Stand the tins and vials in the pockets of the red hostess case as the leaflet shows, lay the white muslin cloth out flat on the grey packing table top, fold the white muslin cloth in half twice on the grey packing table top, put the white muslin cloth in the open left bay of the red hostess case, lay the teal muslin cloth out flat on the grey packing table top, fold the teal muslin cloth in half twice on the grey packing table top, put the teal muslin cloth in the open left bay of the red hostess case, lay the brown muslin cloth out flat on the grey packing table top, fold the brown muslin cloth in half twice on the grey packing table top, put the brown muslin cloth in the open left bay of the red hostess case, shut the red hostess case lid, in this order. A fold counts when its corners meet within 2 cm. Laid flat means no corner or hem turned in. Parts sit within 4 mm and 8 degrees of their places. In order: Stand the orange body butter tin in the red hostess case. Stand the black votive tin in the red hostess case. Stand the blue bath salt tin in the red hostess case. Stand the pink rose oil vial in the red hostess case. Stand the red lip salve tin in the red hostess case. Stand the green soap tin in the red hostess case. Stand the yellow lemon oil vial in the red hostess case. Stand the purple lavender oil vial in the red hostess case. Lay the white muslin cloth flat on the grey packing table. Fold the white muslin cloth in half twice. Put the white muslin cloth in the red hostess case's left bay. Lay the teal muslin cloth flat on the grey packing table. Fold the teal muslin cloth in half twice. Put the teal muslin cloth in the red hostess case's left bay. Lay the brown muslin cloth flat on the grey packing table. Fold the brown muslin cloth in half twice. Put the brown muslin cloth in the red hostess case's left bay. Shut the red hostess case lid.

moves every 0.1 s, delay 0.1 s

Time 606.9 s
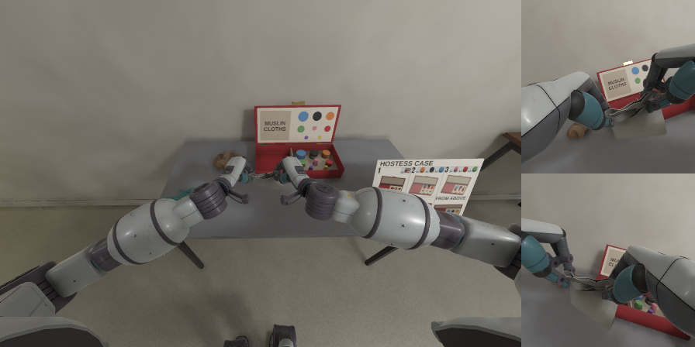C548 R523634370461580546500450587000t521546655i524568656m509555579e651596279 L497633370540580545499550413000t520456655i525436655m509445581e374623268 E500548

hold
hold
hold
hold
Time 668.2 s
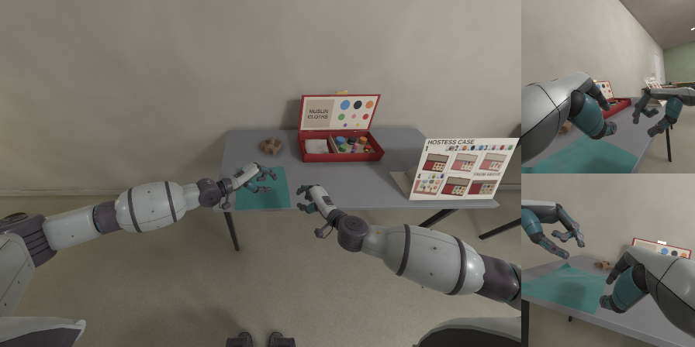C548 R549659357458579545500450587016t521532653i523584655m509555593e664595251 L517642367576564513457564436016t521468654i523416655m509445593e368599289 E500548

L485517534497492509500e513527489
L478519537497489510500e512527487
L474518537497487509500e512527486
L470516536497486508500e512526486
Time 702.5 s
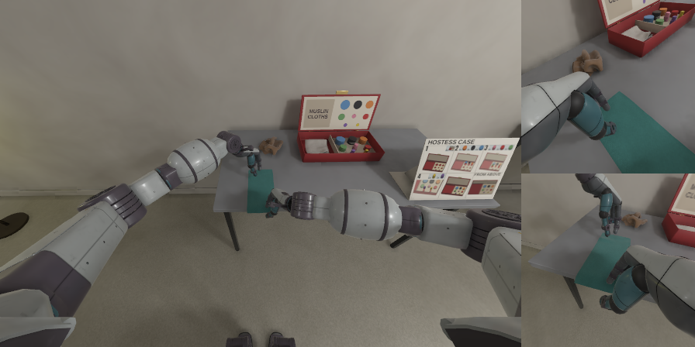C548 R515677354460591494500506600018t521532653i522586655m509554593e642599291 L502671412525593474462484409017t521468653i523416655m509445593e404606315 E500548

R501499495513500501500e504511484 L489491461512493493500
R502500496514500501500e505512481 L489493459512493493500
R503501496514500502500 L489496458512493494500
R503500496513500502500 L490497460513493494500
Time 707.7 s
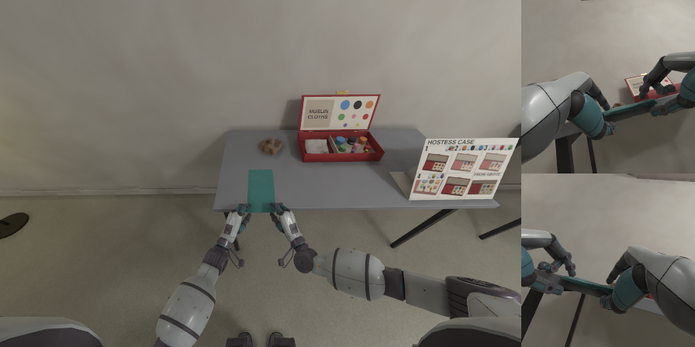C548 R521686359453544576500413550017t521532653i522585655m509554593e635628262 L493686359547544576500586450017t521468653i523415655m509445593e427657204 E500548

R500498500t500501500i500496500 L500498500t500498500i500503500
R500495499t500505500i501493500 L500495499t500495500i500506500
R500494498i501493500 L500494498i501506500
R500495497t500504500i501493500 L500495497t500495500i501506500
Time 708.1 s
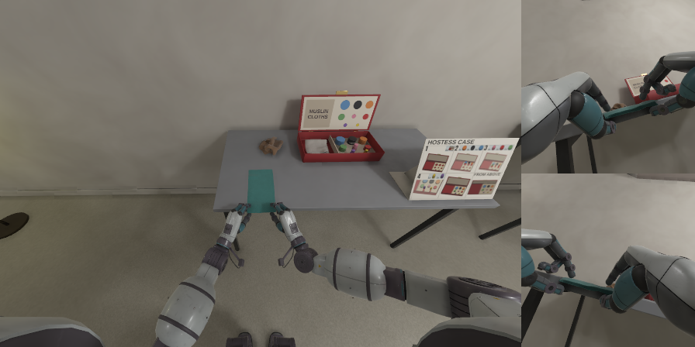C548 R521685358453544576500414550012t521534653i523580655m509554593e635628262 L493684358547545576500586450012t521465653i523419655m509445593e427657203 E500548

R501496498t500504500i501493500 L500496498t500496500i501506500
R500496499i501493500 L500496499t500496500i500506500
R500496499t500504500i501493500 L500496499t500496500i500506500
R500497498t500504500i501493500 L500496499t500496500i501506500
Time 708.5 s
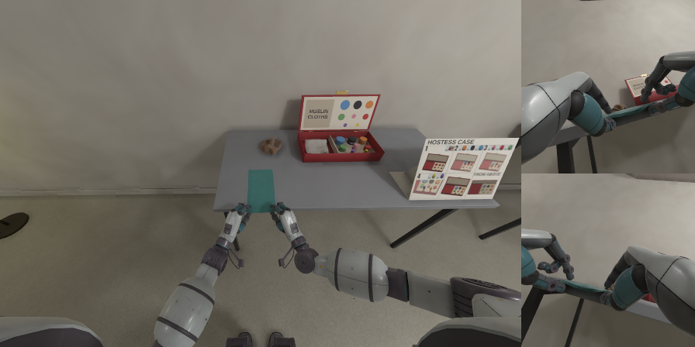C548 R521683358453544576500414550005t521538653i524573655m509554593e636627261 L493683358547545576500586450005t521460653i524426655m509445593e427657202 E500548

R500497499t500504500i501493499 L500497499t500495500i501506500
R500498499t500504500i501493498 Lt500495500i501506500
R500498500t500504500i501495498 L500499499t500495500i501506499
R500499499t499505500i500497499 L500498499t500495500i501506499
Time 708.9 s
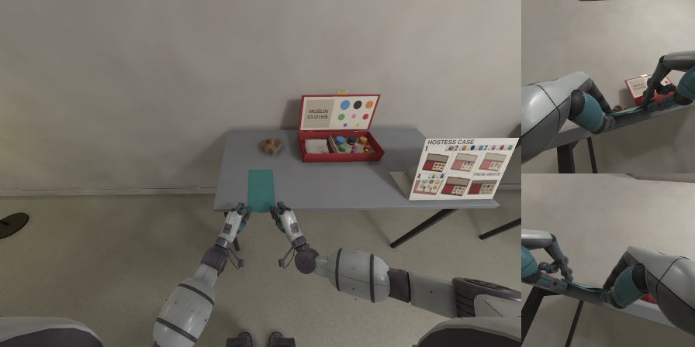C548 R521682357453544576500414550000t522543653i525564655m509554593e637626261 L493682357547545576500586450000t521455653i525433656m509445593e426657202 E500548

R500498500t500506500 L500498499t500494500
Rt500507500 Lt500493499i501506498
R500499500t500503499i500498500 Lt500494498
Rt501507498i501495499m500500499 Lt501488496i502511496m500501497
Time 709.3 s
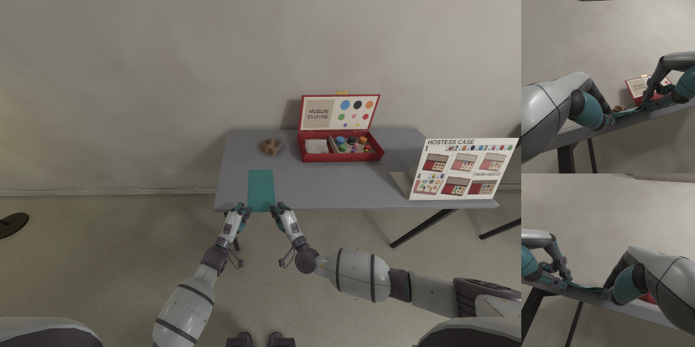C548 R521681357453544576500414550000t521545654i525566655m509554593e637626261 L493681357547545576500586450000t521454655i525434655m509445593e426657201 E500548

Rt501512496i502489497m500500496 Lt501483495i502515495m500501496
Rt501516495i502486495 Lt501481494i502515494
Rm500500496 Lm500500496
Rm500500496 Lm500500496
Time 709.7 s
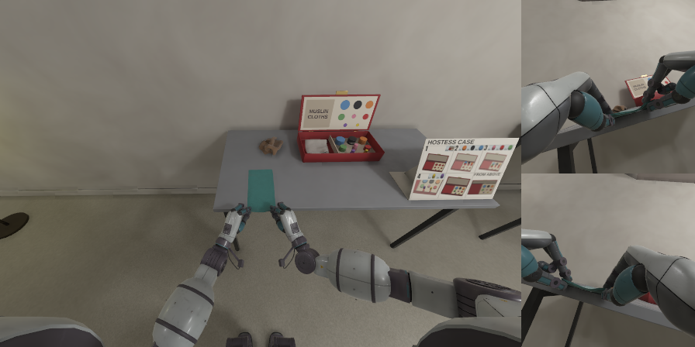C548 R521681357453544576500414550000t521546654i525565655m509554589e637626261 L493681357547545576500586450000t521453654i525434655m509446589e426657201 E500548

Rm500500496 Lm500500496
Rm500500496 Lm500500496
Rm500500496 Li503518494m500500496
Rm500500496 Lm500500496
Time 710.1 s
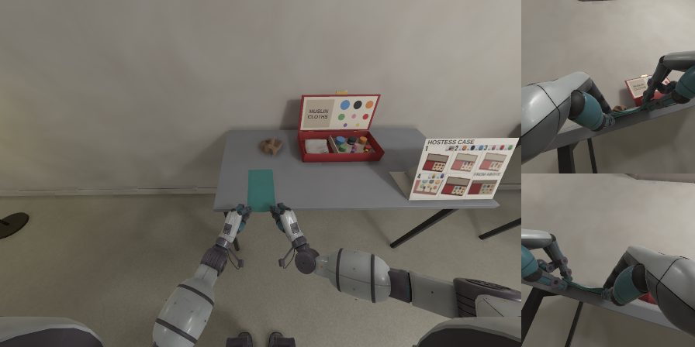C548 R521681357453544576500414550000t521546654i525565655m509554585e637626261 L493681357547545576500586450000t521453654i525434655m509446585e426657201 E500548

Rm500500496 Lm500500497
Rm500501497 Lm500499497
Rm500501498
Lm500498498
hold
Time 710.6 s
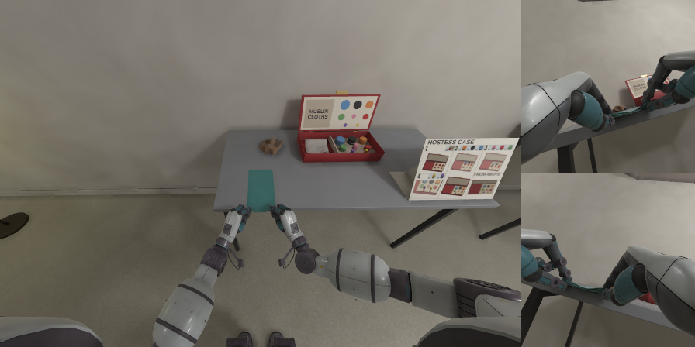C548 R521681357453544576500414550000t521546654i525565655m509556579e637626261 L493681357547544576500586450000t521454654i525435655m509444578e426657201 E500548

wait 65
R500497500499501500500 L500496501499500500500
R500493501497501500500 L500493501497500500500
R500489503495500500500 L499489503495500500500
R501487504493500500500e510489503 L499486504493500500500
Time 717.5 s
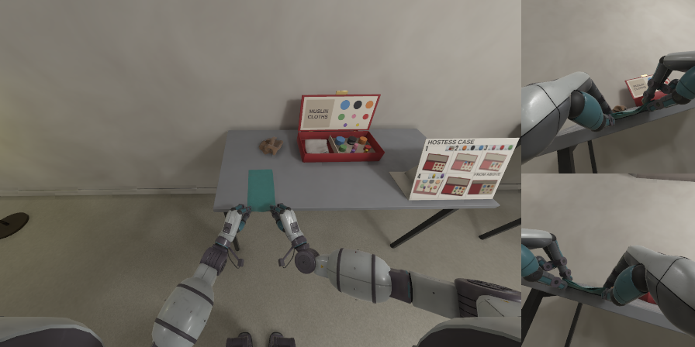C548 R521680357453546576500415552000t521546654i525565655m509556579e638626260 L493679357547546576500585448000t521454654i525435655m509444578e426656201 E500548

R501484506491500500500 L500483507491500500500
R500483508490500499500 L500482508490500500500
R500483511489500499500 L499482510489499500500
R500482513489501499500 L499482512489499501500
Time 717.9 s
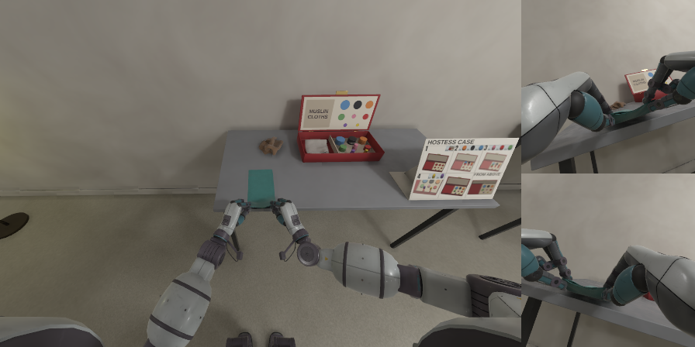C548 R521674359453555569500422562000t521546654i525565655m509556579e642621261 L493673360547555569500578438000t521454654i525435655m509444578e423656203 E500548

R499483514489501499500 L500483514490499501500
R499485515489501499500e506486515 L500484514490499500500
R500486515489500499500e506484518 L500485514489500500500
R500486514489500500500e505483518 L500486513489500501500
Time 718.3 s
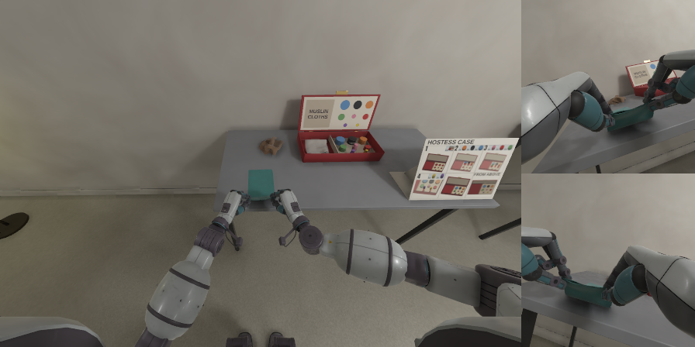C548 R521667365455566560500433574000t521546654i525565655m509556579e645616266 L493667365545565560501568426000t521454654i525435655m509444578e422657209 E500548

R500486513490500500500e504482518 L499486513489500500500
R500487514490500500500 L499486514489500500500
R501489514489500499500 L500488514489500500500
R500489514489500499500 L500489514490500500500
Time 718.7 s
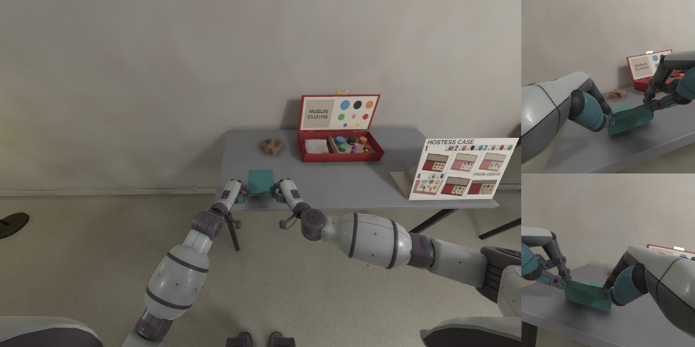C548 R521662371454574549500445583000t521546654i525565655m509556579e646609274 L492661371545575549500555416000t521454654i525435655m509444578e420658221 E500548

R500489515489500500500 L500489515490500500500
R501490515489500500500 L500490516489500500500
R501490516489500499500 L500490517489500500500
R500491517489500499500e499475525 L500491517489500500500
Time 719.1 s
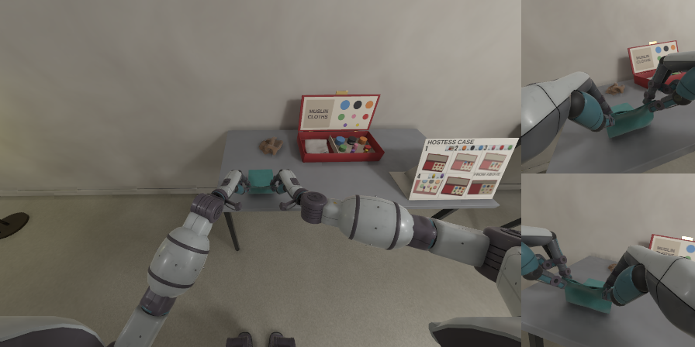C548 R521658376454581537500458591000t521546654i525565655m509556579e647601282 L493657376545581537501541409000t521454654i525435655m509444578e420657234 E500548

R500491518489500500500 L499491518489500500500
R500491519489500499500 L499491520489501500500
R500492520488500499500 L500492521489501500500
R500493520489500500500 L500493521489500500500
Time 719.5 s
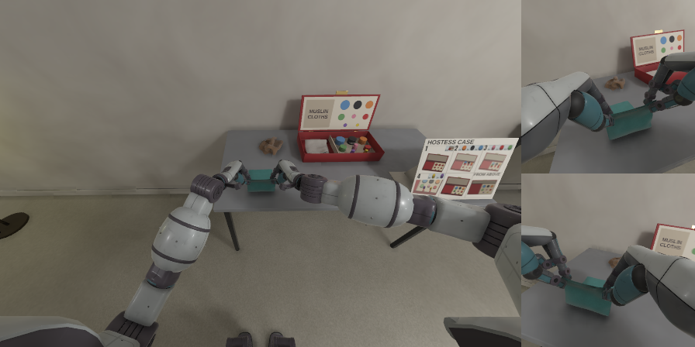C548 R521655383455586524500473596000t521546654i525565655m509556579e646592292 L492654384546586523500526403000t521454654i525436655m509444578e420655249 E500548

R500495520489499500500 L500495520490500500500
R501498520489499499500e491476524 L500497520490500500500t502483495
R500499521489500499500e489477524 L500500520489500500500
R499503521489500500500e487482523 L499503521489500500500
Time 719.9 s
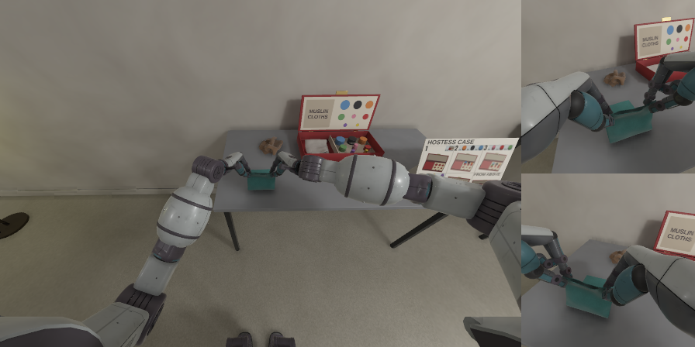C548 R521653392455589509499489599000t521546654i525565655m509556579e642583302 L492652392546588510500511401000t521454654i525436655m509444578e422652265 E500548

R499506521489500500500 L499506521490500500500
R500508522489500499500 L499508521490500500500
R500508522490500499500 L499509521489500501500
R500510520489500499500 L499511521489500501500
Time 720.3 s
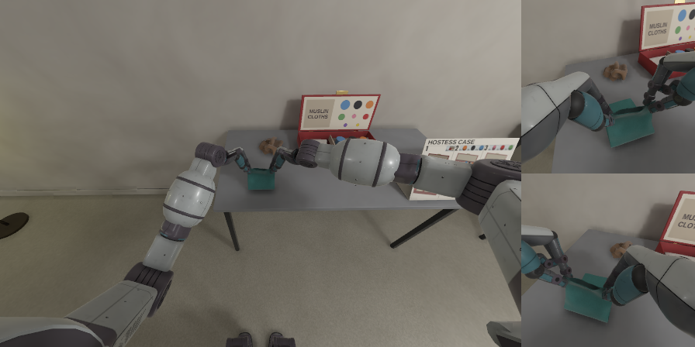C548 R521655400455589495500506600000t521546654i525565655m509556579e636576311 L492655400546589495500494400000t521453654i525435655m509444578e425647278 E500548

R500514520489500500500 L500514520490500500500
R500516520490500500500e478495518 L500516520490500500500
R500520519490500499500 L500520519490500500500
R500519519490501499500 L500521519490500500500
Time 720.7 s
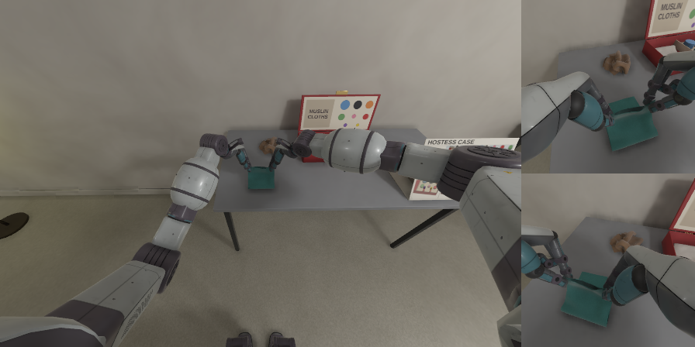C548 R521661408455587481499521598000t521546654i525565655m509556579e628574319 L492661408546587480500478402000t521453654i525436655m509444578e429641290 E500548

R500520515491501500500 L500520515491499500500e501485522
R500517512493500500500 L499516512493499500500e493485519
R500512508495500500500 L498512508496500501500e495488513
R499509504497500499500 L500508505498500500500e501493508
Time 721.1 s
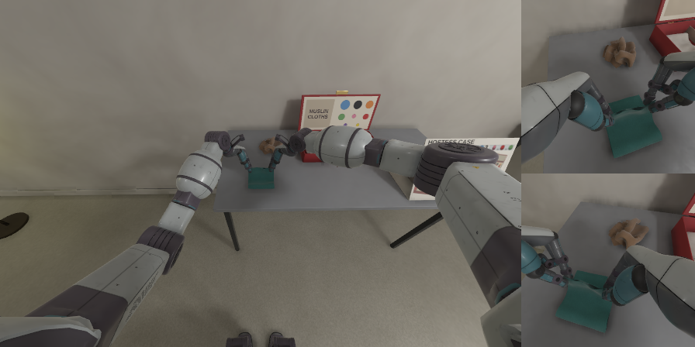C548 R521668414454584470500533594000t521546654i525565655m509556579e618577324 L492669414546584470500466406000t521453654i525435655m509444578e430634299 E500548

R501505502 L500504502499499500500
R500502500500500500500
hold
hold
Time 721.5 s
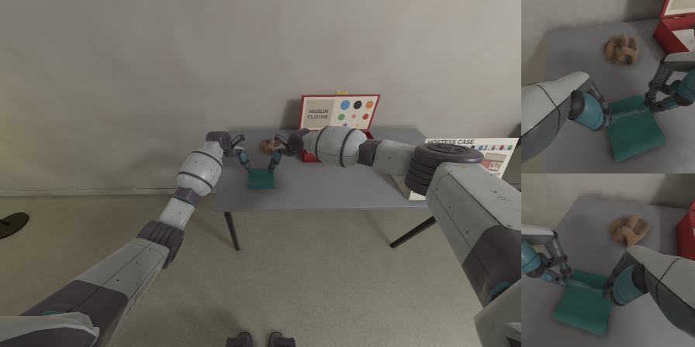C548 R521672416455583467500537593000t521546654i525565655m509556579e615578326 L492672416546582467501462407000t521453654i525435655m509444578e430633302 E500548

hold
L500501500
hold
hold
hold
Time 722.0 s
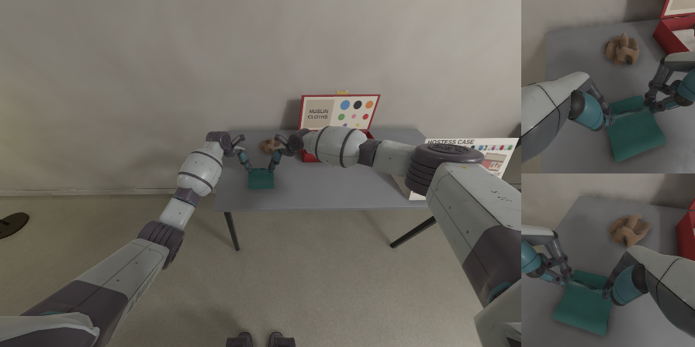C548 R521672416455583467500537593000t521546654i525565655m509556579e615578326 L492672416546583467501463407000t521453654i525435655m509444578e430633302 E500548

hold
hold
hold
hold
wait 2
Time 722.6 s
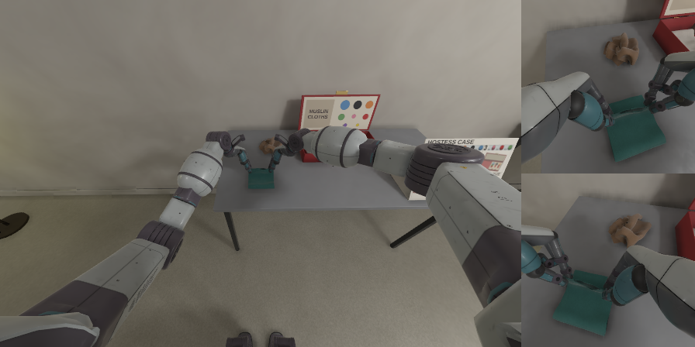C548 R521672416455583467500537593000t521546654i525565655m509556579e615578326 L492672416546583467501463407000t521453654i525435655m509444578e430633302 E500548

hold
hold
hold
hold
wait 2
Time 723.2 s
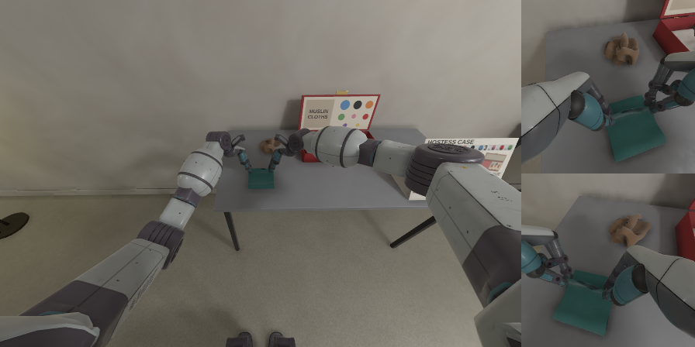C548 R521672416455583467500537593000t521546654i525565655m509556579e615578326 L492672416546583467501463407000t521453654i525435655m509444578e430633302 E500548

hold
hold
hold
hold
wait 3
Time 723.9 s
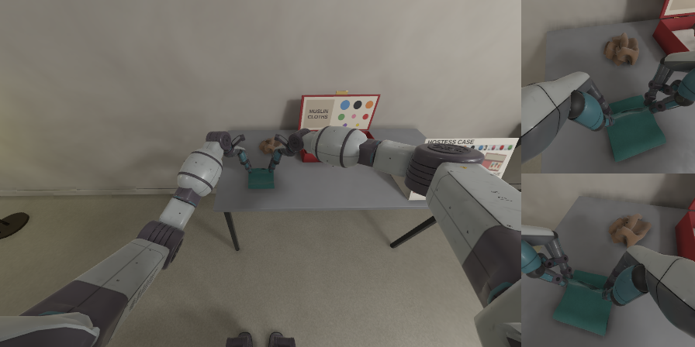C548 R521672416455583467500537593000t521546654i525565655m509556579e615578326 L492672416546583467501463407000t521453654i525435655m509444578e430633302 E500548

hold
hold
hold
hold
hold
